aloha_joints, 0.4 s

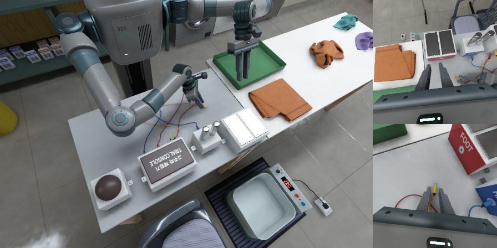R joints 75 1 -92 115 -128 79 57, 442 214 32, 25 40 -88, 85 -52 0, 26. L joints 95 72 -70 136 83 -93 -117, 511 354 251, 48 0 -88, 0 -100 0, 26. Torso joints 657. Camera 868 -197 849, -38 29 -88, 49 87 8
[1.664, 1.255, -1.225, 2.379, 1.449, -1.626, -2.041, 0.20, 1.316, 0.012, -1.603, 2.015, -2.231, 1.374, 1.003, 0.20, 0.657]

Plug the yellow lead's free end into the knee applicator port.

[1.664, 1.255, -1.225, 2.379, 1.449, -1.626, -2.041, 0.20, 1.295, 0.003, -1.620, 1.981, -2.253, 1.354, 0.988, 0.20, 0.657]
